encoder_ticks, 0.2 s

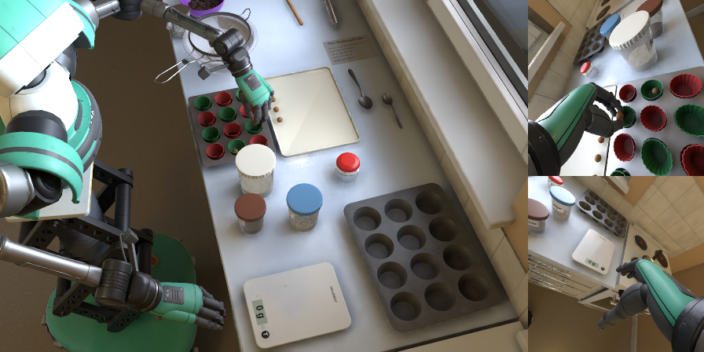R joints 27 146 -54 136 -44 13 163, 297 -435 193, 0 0 -100, 100 0 0, 96, tips 15 -12 123, 21 106 124, 4 106 125, -13 107 122, -28 104 102. L joints 49 58 -58 105 77 -54 -15, 477 170 60, 0 0 -100, -61 79 0, 10, tips 15 -33 124, 24 -58 125, 6 -58 125, -10 -41 62, -22 -39 56. Torso joints 352. Base. Camera 421 -931 1338, 4 58 -82, 99 -10 -2
2358,3712,1432,3599,1545,2194,3903,96,15,-12,123,21,106,124,4,106,125,-13,107,122,-28,104,102,2604,2708,1393,3243,2924,1433,1880,10,15,-33,124,24,-58,125,6,-58,125,-10,-41,62,-22,-39,56,352,0,0,2048

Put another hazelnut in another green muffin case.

2358,3712,1432,3599,1545,2194,3904,96,15,-12,123,21,106,124,4,106,125,-13,107,122,-28,104,102,2601,2705,1392,3239,2922,1436,1878,0,15,-37,123,23,-56,125,6,-57,125,-10,-41,62,-21,-39,57,352,0,0,2048
